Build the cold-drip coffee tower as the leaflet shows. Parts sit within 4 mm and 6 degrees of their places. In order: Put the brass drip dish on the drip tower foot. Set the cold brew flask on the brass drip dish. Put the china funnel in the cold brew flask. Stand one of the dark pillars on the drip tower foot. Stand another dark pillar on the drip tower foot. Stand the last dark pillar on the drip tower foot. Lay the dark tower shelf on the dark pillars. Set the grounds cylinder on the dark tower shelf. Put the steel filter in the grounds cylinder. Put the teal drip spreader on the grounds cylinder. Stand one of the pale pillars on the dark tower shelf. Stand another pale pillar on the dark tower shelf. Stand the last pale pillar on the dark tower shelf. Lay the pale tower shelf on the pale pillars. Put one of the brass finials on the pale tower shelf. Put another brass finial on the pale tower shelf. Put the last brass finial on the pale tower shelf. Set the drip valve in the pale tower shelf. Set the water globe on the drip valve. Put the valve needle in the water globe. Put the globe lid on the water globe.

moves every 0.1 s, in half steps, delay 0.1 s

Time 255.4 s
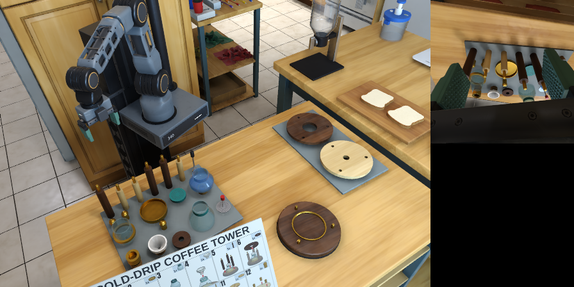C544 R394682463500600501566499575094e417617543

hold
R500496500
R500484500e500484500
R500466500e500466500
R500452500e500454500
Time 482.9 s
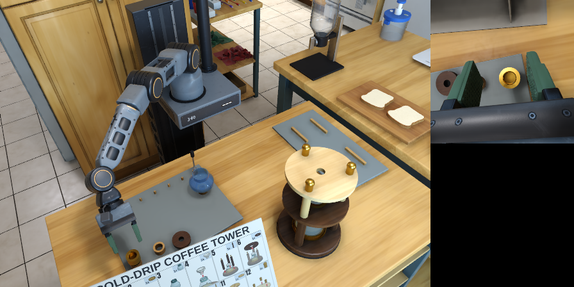C544 R425713373535571439412502452057e432654482

R500510500
hold
hold
hold
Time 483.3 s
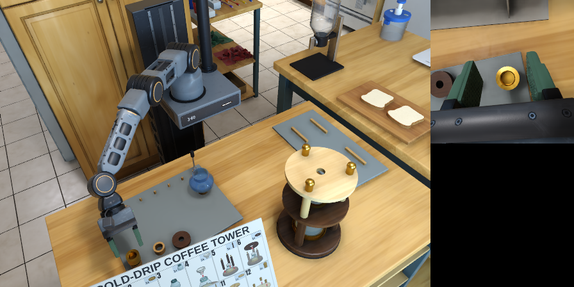C544 R425716373535571439412501452057e432656481

R500500500
R500508500
R502522499
R500536497
R500542497
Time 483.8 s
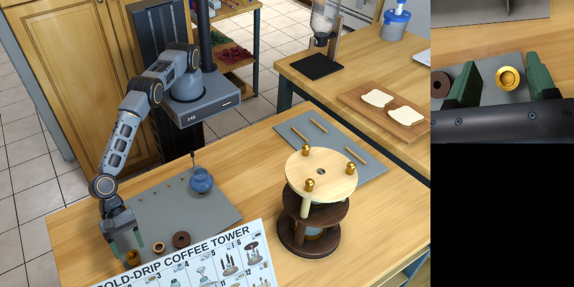C544 R425718373534571439412501452057e432657481

R500542500
R500534500
R500520500
R500510500
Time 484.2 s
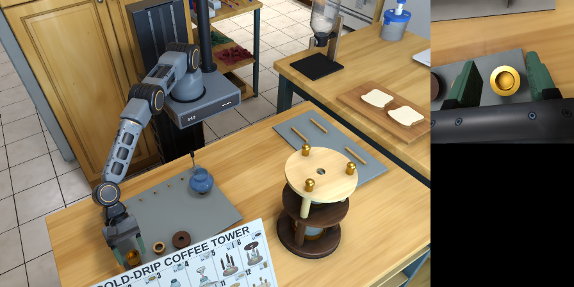C544 R425727373535571439412501452057e432664480

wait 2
R500500500500500500460
R500500500500500500460
R500500500500500500460
hold
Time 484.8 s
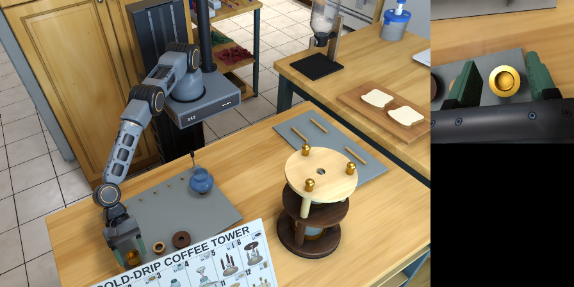C544 R425728373535571439412501452057e432665480

R500500500500500500460
R500500500500500500460
R500500500500500500490
R500500500500500500490
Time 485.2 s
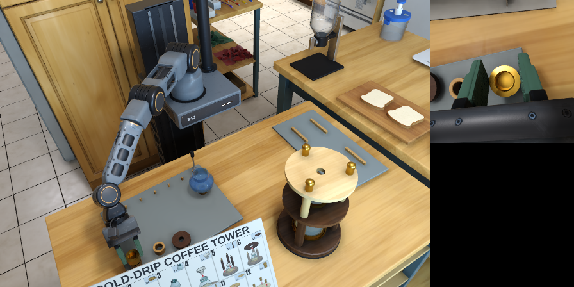C544 R425728373534571439412501452039e432665480

R500500500500500500490
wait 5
R500474500
R500446500
R502412499
R504400502
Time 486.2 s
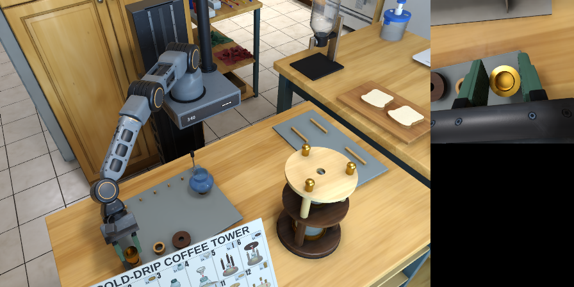C544 R425721373534571439412501452039e432661480

R506390501
R510394502
R515398503
R521404503500498500500
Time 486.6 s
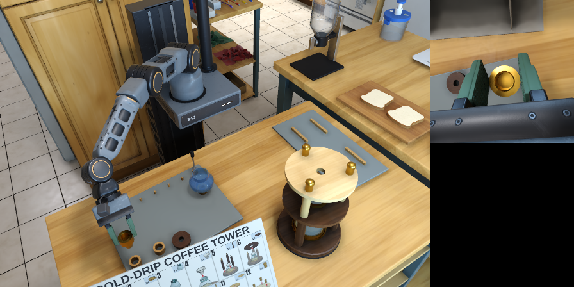C544 R427699373534571439412501452039e433648483

R525410505
R529416507500498500500
R536422506500498500500
R542428507500496500500
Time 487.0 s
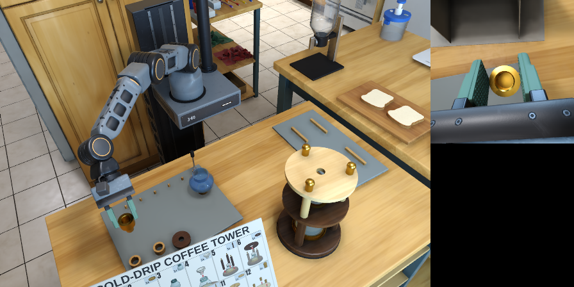C544 R431683374535571439413501451039e436638486

R548434507500496500500
R550438510500496500500
R557444513500496500500
R561450514500494500500
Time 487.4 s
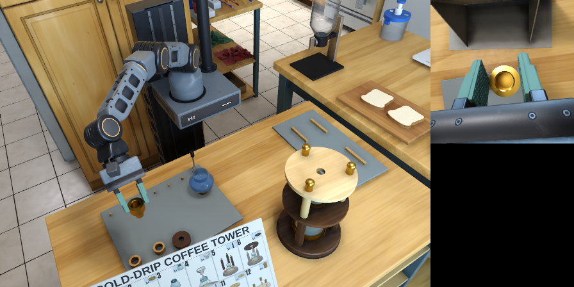C544 R442668376537571440414501449039e440631488

R568456514500494500500
R571460514500494500500
R580464515500494500500
R581472516500494500500
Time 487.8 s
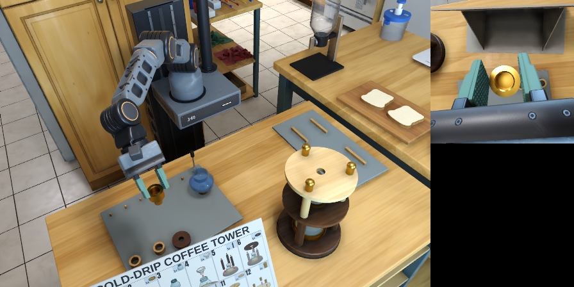C544 R454660378539571442416501446039e446625491

R586478517500494500500
R591482519500494500500
R599486519500492500500
R603492521500492500500
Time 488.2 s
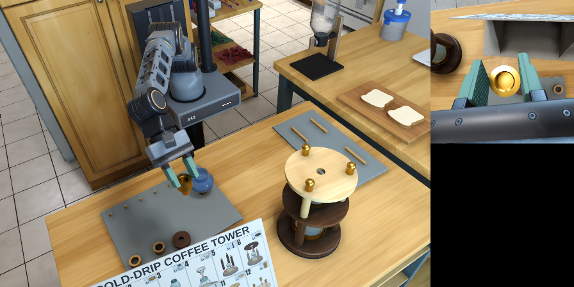C544 R475655382541571443419501442039e454620495

R609498522500492500500
R610502523500492500500
R613504524500490500500
R613504524500492500500
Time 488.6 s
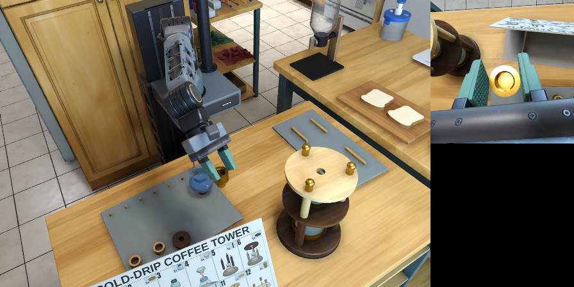C544 R498655387544572446422501437039e462617497

R613504524500492500500
R614504522500492500500
R613504524499492498500
R613506524499492498500
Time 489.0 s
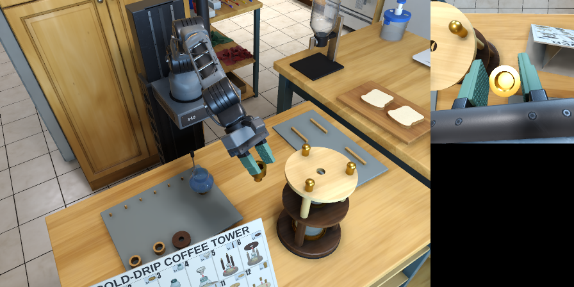C544 R518655391547572448426500433039e471619498

R614502525500490500500
R613504524500490500500
R609504522500492500500
R604504523500492500500
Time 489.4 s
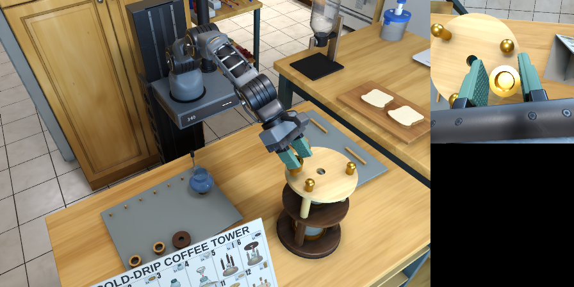C544 R542657396550572451430500429039e481625497

R585504518500494500500
R559502511499496498500
R531500506
hold
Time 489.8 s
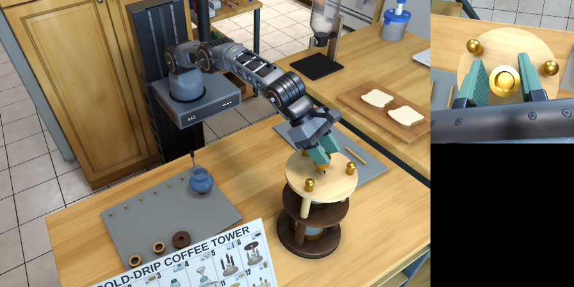C544 R560658399552571453433500425039e491636494

hold
R497498500
hold
hold
R497506503
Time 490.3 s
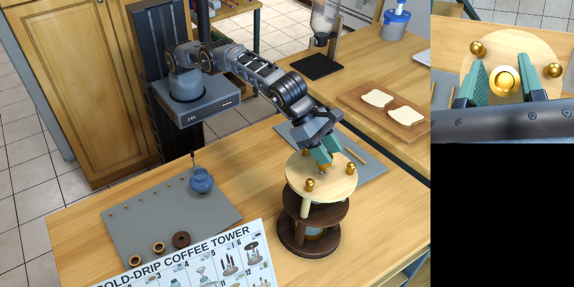C544 R561657400552571453433500425039e492637494

R497514503503500500500
R497518503
R498516501
R498510501
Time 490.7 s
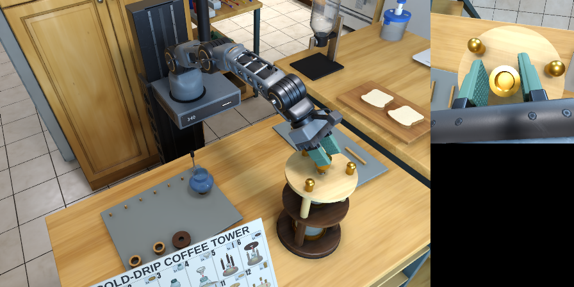C544 R561659400552572454433501425039e491636495

hold
hold
hold
R501510502
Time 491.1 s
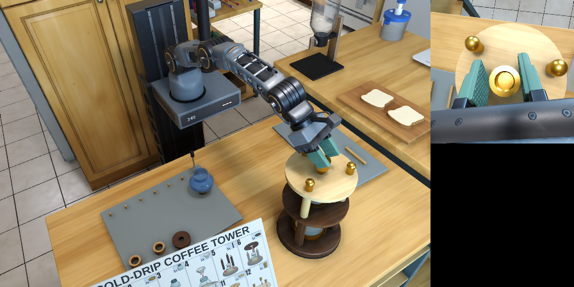C544 R560662400552572454433501425039e491635495

R501524502
R500528500
R498522501
R498510501
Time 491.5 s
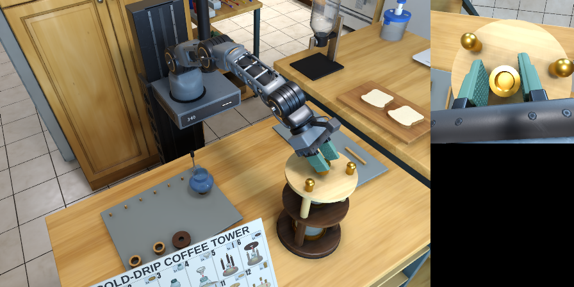C544 R561666400552572454433501425039e491634495

hold
R500502500
hold
R500502500500500500512
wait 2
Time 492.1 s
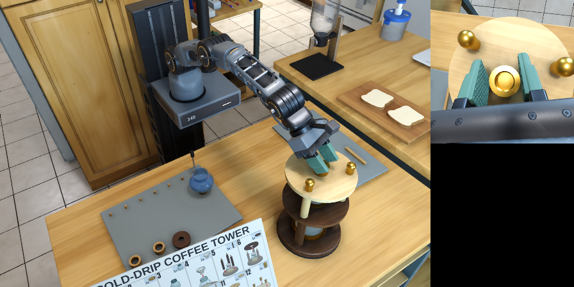C544 R560667400552572454433501425039e491634496

hold
hold
hold
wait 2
R500476500
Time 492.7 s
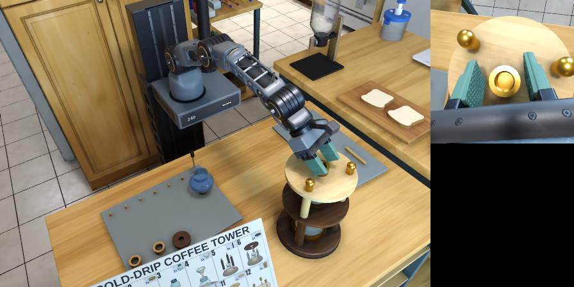C544 R560667400552572454433501425051e491634496

R497450500
R491434505500498500500
R479434509500496500524
R464450516500494497500
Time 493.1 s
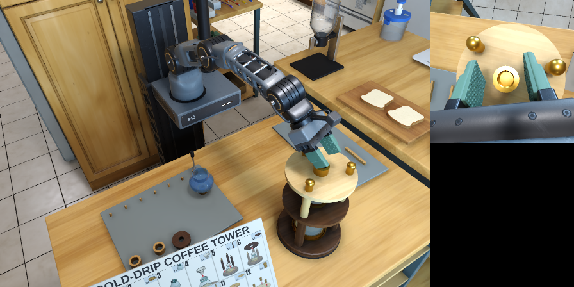C544 R560660400552572454433501425051e490634495

R448478525500492497500
R431508536499488496500
R418530542497486497500
R410544545497486497500
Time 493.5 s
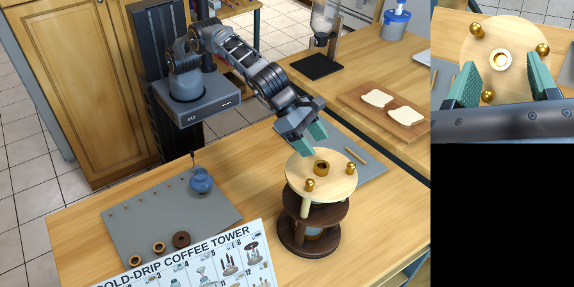C544 R550653405557570457438502421063e482620502

R406550546499486496500
R408552545499484496500
R407552548499484496500
R409552547497484497500
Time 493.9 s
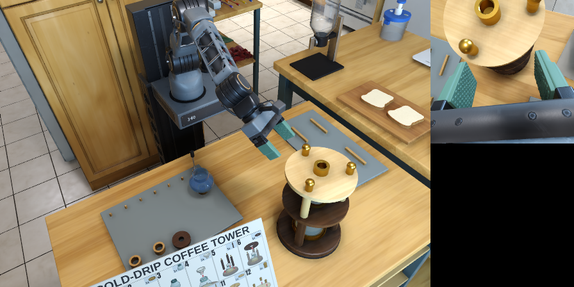C544 R531662415563567462447502415075e471607511

R407552548497484497500
R409550547499482496500
R409550547499482496500
R409552547499484496500
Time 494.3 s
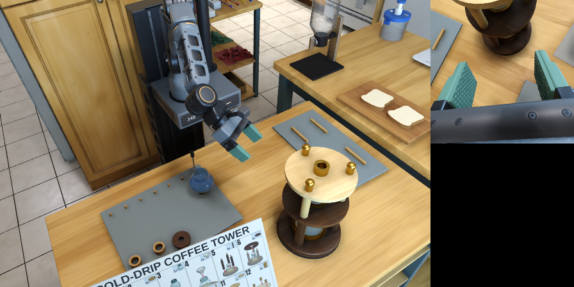C544 R512672425569564468456502410075e463603515

R409552547499484496500
R409550547499484496500
R408552545497484497500
R416556543497484497500
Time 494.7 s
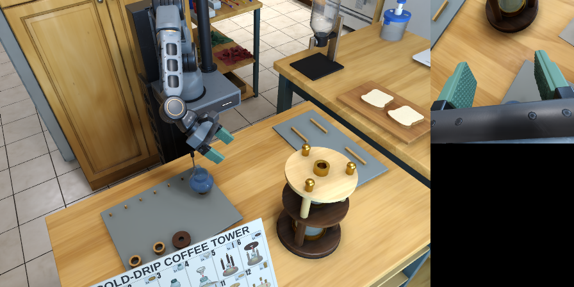C544 R493683435575561474466502406075e455602515

R425564538500484497500
R445574530500486497500
R463580521500488497500
R480574511500492497500
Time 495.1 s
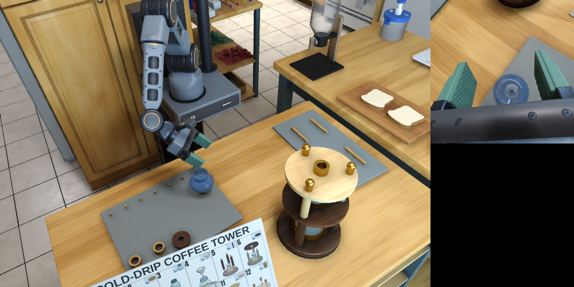C544 R478695443579558481476501403075e448606510

R493558504500494500500
R498532501
hold
hold
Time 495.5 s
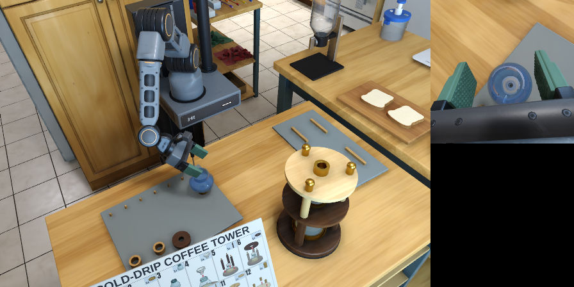C544 R475707444580558485481501402075e445612503

hold
R500516500
R500532500
R500544500
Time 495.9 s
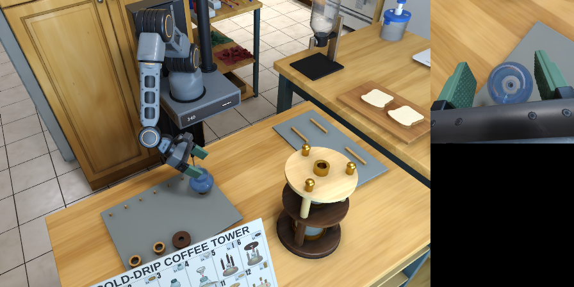C544 R475708444580558485481501402075e445612503

R500544500
R500538500
R500528500
R500516500
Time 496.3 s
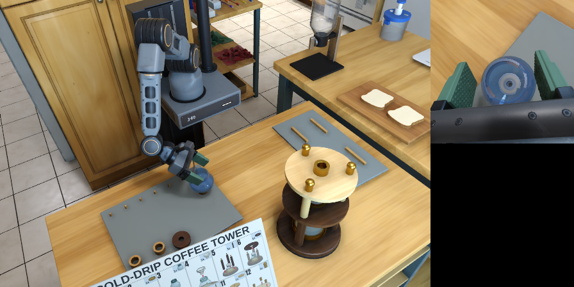C544 R475717444580558485481501402075e444617498

hold
hold
R498500501500500500460
R500500500500500500460
R500500500500500500460
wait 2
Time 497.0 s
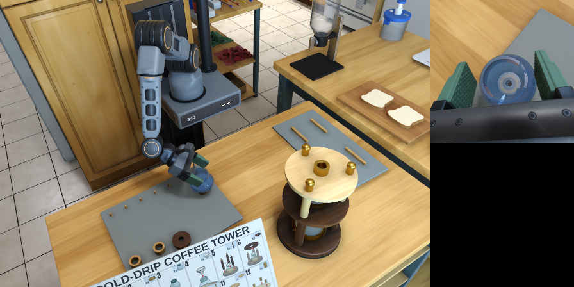C544 R475719444580558485480501402075e444619497

R500500500500500500460
R500500500500500500460
R500500500500500500490
R500500500500500500490
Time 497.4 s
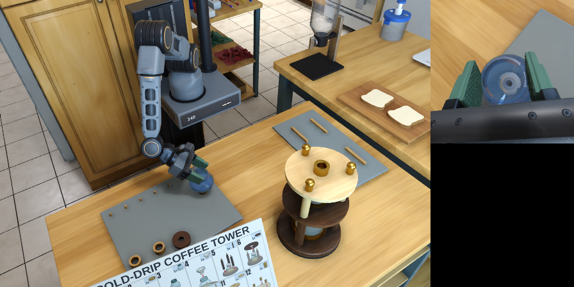C544 R475718444580558485481501402054e444619497

R500500500500500500490
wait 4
R500476500
R500448500
R502416499
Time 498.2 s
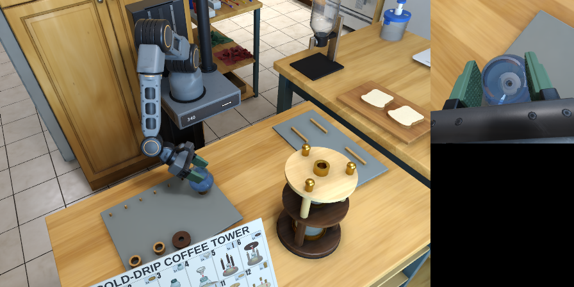C544 R475717444580558485480501402054e444618497

R503400497
R509392495500502500500
R516398492502504499500
R528406487499504498500
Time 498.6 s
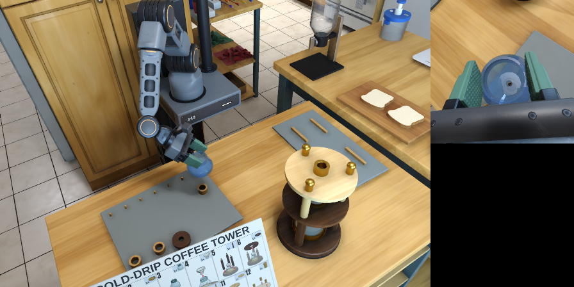C544 R476695443580558484479501402054e446608508

R537412479499506498500
R546416475500508500500
R555422473500510500500
R564430468500512500500
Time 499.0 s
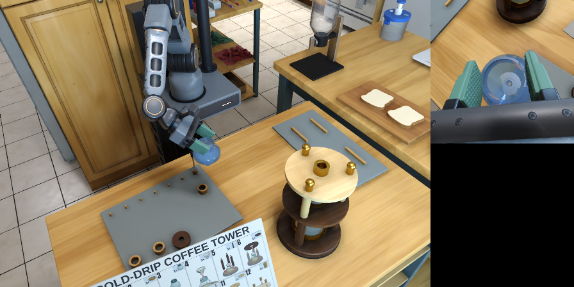C544 R485678439579558480475502403054e451601517

R573436463499512498500
R581442457499514498500
R587448454499516498500
R591450453500516500500
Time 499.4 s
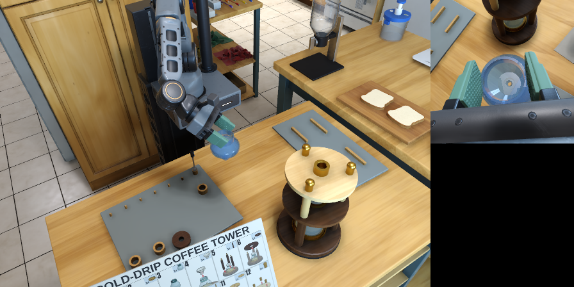C544 R498666432577558474467501405054e456600521

R594450454500516500500
R593450452500516500500
R591452453499516498500
R591452453499516498500
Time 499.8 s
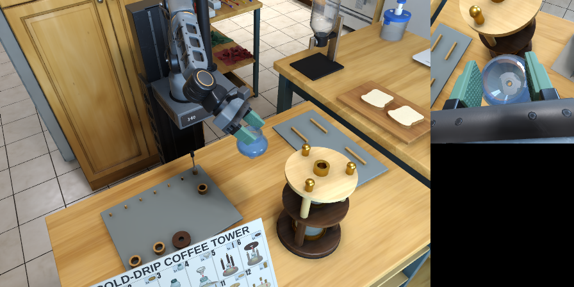C544 R517656423574558466457502410054e463601518

R591452453500516500500
R591452453498516501500
R593452452498518501500
R593454452499518498500
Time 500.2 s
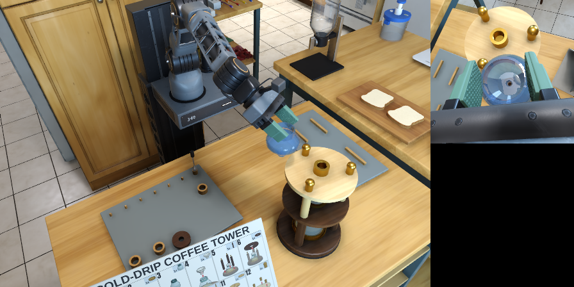C544 R538645412569559457446501416054e471606512

R590456452499516498500
R579470458499514498500
R564490465500514500500
R539514478500510500500
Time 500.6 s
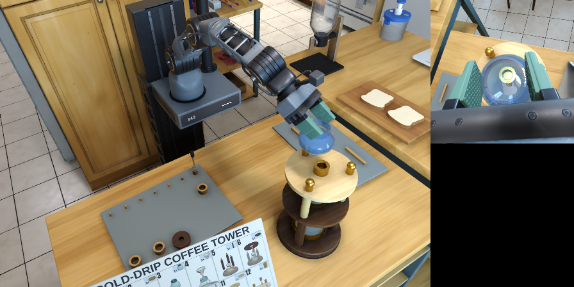C544 R556637403564558449437501422054e483619503

R518528488498506501500
R502522496
hold
hold
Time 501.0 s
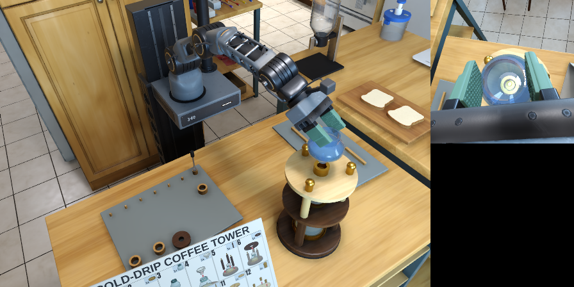C544 R560641400561558447434501425054e487625499

hold
R501508502499500498500
R501516502
R501520502
R501516502502500499500
